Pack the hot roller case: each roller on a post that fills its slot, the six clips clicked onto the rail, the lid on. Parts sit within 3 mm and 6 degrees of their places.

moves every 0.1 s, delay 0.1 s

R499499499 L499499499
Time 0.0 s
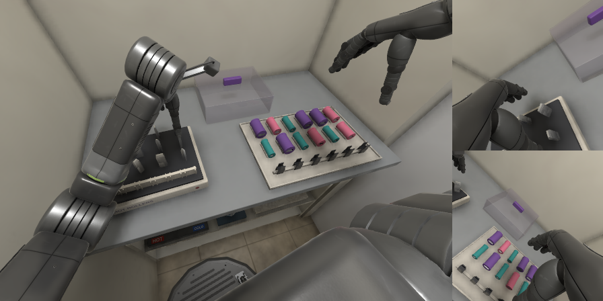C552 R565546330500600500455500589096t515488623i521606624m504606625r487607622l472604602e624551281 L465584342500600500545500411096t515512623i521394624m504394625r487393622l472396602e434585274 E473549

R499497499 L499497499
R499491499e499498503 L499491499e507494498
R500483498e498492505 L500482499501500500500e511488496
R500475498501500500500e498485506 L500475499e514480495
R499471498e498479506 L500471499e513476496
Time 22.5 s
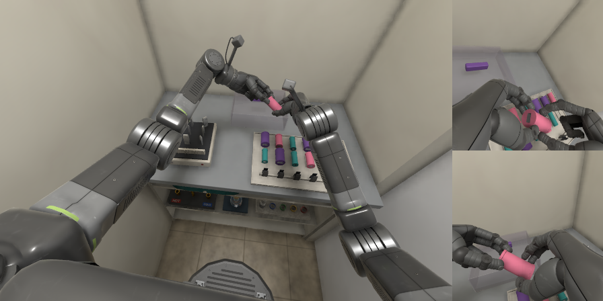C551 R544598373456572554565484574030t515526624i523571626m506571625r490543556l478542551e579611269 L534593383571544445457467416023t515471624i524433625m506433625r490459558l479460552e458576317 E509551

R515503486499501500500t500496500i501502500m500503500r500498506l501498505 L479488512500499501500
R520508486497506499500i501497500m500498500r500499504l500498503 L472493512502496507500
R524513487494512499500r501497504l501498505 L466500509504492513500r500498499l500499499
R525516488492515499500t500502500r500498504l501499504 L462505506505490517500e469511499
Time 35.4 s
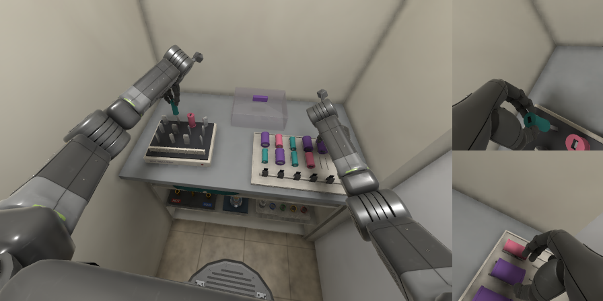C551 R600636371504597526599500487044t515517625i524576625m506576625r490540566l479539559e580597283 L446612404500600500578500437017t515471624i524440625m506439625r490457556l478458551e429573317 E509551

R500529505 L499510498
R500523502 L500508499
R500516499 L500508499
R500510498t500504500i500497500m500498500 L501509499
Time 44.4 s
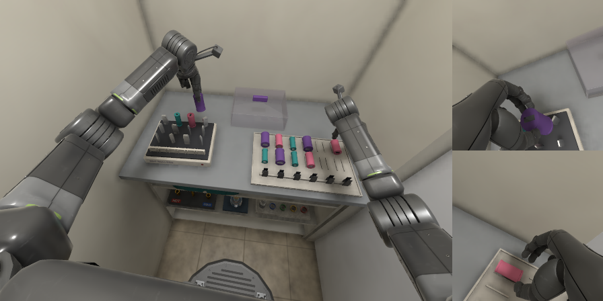C551 R614633370504596527599499489040t515519625i524574625m507574625r490540566l479539559e589594281 L471604399506600495518494402031t515477624i524431625m507431625r490457556l478459551e424573316 E509551

L494503501
hold
R500499499500500500500
Lt502482496m499508498
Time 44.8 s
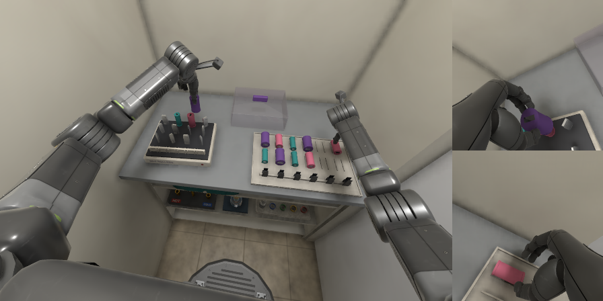C551 R615637370504597526599500487040t515519625i524574625m507574625r490540566l479539559e588594281 L468606401500600500517500401031t515477624i524431625m507431625r490457556l478459551e423574316 E509551

R500499499
Le504503500
Le510512498
Le516519497
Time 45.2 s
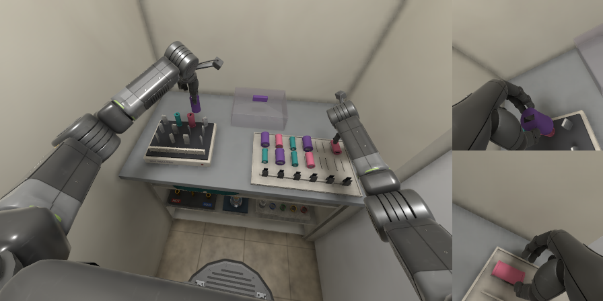C551 R615637370503597526599500487040t515519625i524574625m507574625r490540566l479539559e588594281 L468606401500600500517500401031t516477624i524431625m506431625r490457556l478459551e423574315 E509551

Le520522496
Le522522495
R500498499 Le524521495
Le526519495
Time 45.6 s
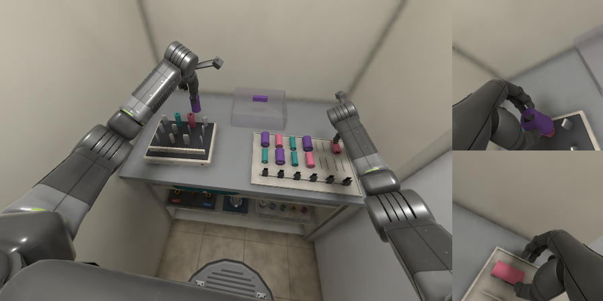C551 R615637370503597526599500487040t515519625i524574625m507574625r490540566l479539559e588594281 L468605401500600500517500401031t516477624i524431625m506431625r490457556l478459551e431583313 E509551

Le527517495
Le528514495
Le527512495
hold
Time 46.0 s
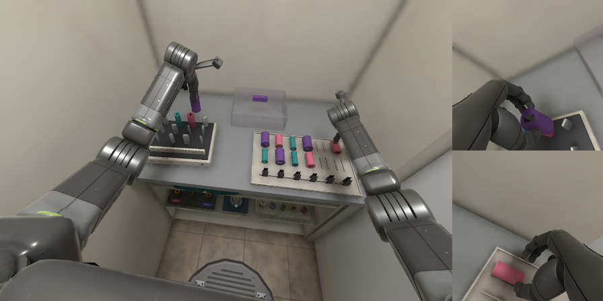C551 R616637370503597526599500487040t515519625i524574625m507574625r490540566l479539559e588594281 L468605401500600500517500401031t516477624i524431625m506431625r490457556l478459551e441589311 E509551

hold
L499499499
hold
hold
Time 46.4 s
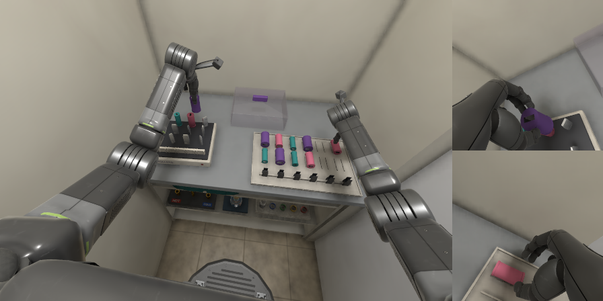C551 R615637370503597526599500487040t515519625i524574625m507574625r490540566l479539559e588594281 L468606401500600500517500401031t516477624i524431625m506431625r490457556l478459551e443590311 E509551

L479500501
L458500504
L440501506t501482495i498510497m500509497e466497498
L440501506t501483496
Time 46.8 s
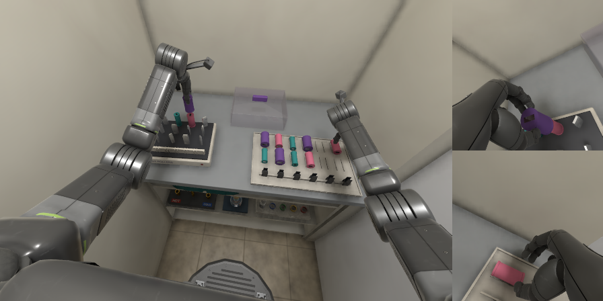C551 R615637370503597526599500487040t515519625i524574625m507574625r490540566l479539559e588594281 L456606402500600500517500401031t516477624i524431625m506431625r490457556l478459551e436590310 E509551

L440501506
L445503506
L454510505i499509498
L467517503
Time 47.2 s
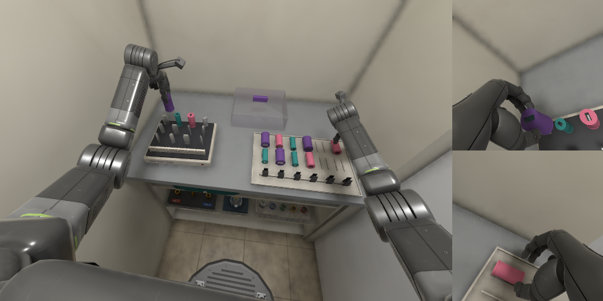C551 R616637370503597526599500487040t515519625i524574625m507574625r490540566l479539559e589594281 L436608405500600500517500401031t516477624i523431625m506431625r490457556l478459551e425589309 E509551

L482515500t501481495i499510498
Lt501482496i499509498
hold
hold
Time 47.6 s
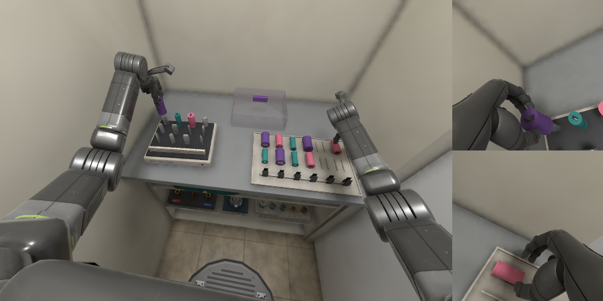C551 R616637370503597526599500487040t515519625i524574625m507574625r490540566l479539559e589594281 L431612405500600500517500401031t516477624i524431625m506431625r490457556l478459551e423590307 E509551

hold
hold
R500511502t500501500 L501503499500502500500
R500523505t501506499i500497499m499498499 L502508499500503500500
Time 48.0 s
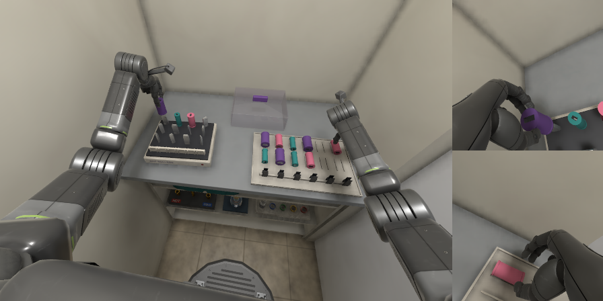C551 R616638371503597526599500487040t515519625i524574625m507574625r490540566l479539559e588594282 L431613405500600500516500401031t516477624i524431625m506431625r490457556l478459551e423590307 E509551

R500529505t500501500i500499500m499500500 L501510499
R500524502m500499500 L501509500
R500516499 L500508499
R500510498t500502500i500498500m500498500 L500509498
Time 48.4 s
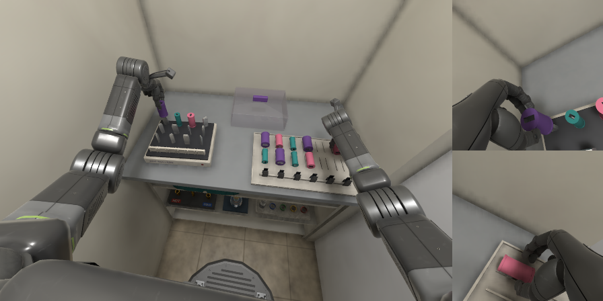C551 R616647372503597525599500487037t515521624i524573625m506573625r490540566l479539559e585593283 L431616405500600500514500401031t516477624i524431625m506431625r490457556l478459551e423591307 E509551

R500504498t500505500i500495500m500496500 L500514498
Rm500496500 L500520499
Rt500505500i500495500m500496500 L500524499
Rt500504500i500495500m500496500 L500524499t500482496m501508498
